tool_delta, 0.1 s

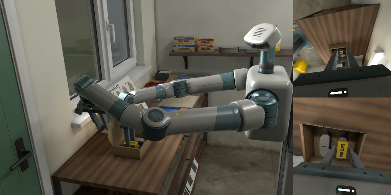R -131 769 1386, 0 100 0, -34 0 -94, 54. L -236 577 1212, 14 91 40, -94 0 33, 35. Base. Camera 821, -2 34 94, 100 6 0

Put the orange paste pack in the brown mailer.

R501486463500500498500 L500500500 B500500500
